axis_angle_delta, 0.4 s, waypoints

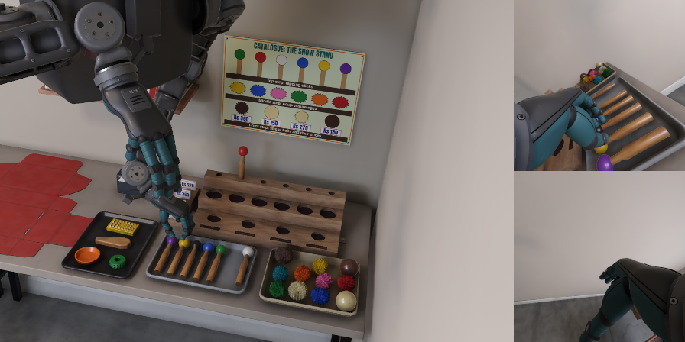R 422 -201 668, 0 0 -100, 100 0 0, 96, tips 15 -12 123, 21 106 124, 4 106 125, -13 107 122. L -24 177 78, 12 7 -99, -81 -57 -14, 18, tips 15 -30 124, 24 -64 125, 6 -63 125, -10 -40 66. Base. Camera 1091 -641 1170, -60 60 -53, 68 73 7

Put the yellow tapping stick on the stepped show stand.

right position: 0.0 0.0 0.0
left position: 0.4 0.7 -5.8; rotation: 0.12 0.08 -0.99 0.5; gripper: 1.8; thumb: 0.0 0.0 0.0; index: 0.0 0.1 0.0; middle: 0.0 0.0 0.0; ring: 0.0 0.0 0.0
base: 0.0 0.0 0.0
